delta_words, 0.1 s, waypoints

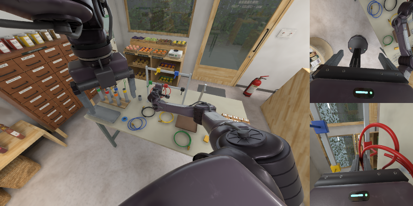R 62 524 712, 34 21 92, -7 98 -20, 11. L -120 213 216, 0 100 0, 85 0 53, 110. Camera 786, 0 72 70, 100 0 0

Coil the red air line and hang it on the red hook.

R right 4 down 26 away 12 tipaway 0 close 3 L left 1 tipaway 0
